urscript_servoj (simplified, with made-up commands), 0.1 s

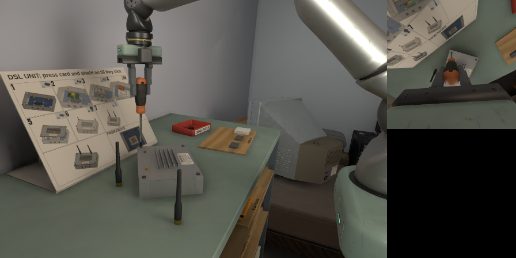R joints -3 40 3 65 -2 76 37, 667 49 218, 0 0 -100, -52 -86 0, 31. Torso joints 476. Base. Camera 228 651 322, 39 -88 -28, -91 -42 4
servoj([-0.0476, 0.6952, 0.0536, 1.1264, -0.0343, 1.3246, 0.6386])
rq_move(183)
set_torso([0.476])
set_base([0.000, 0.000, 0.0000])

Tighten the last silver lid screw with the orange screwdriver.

servoj([-0.1071, 0.7003, -0.0544, 1.1253, 0.0389, 1.3198, 1.1030])
rq_move(204)
